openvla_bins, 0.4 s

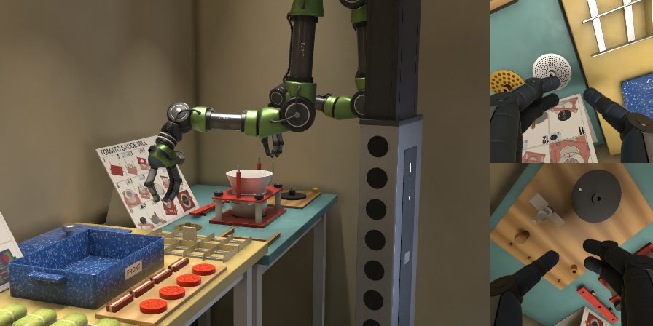R 102 -40 2488, 0 99 14, 51 12 -85, 28, tips 0 -23 146, 12 22 147, -12 22 147. L -238 96 1893, 0 99 16, -71 11 -70, 27, tips 0 23 145, 12 -21 147, -12 -21 147. Base. Camera 536, 0 -99 -16

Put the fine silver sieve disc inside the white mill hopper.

132 133 167 122 131 124 55 128 128 128 128 128 128 128 128 128 133 166 159 127 178 136 55 128 128 128 128 128 128 128 128 128 128 128 128
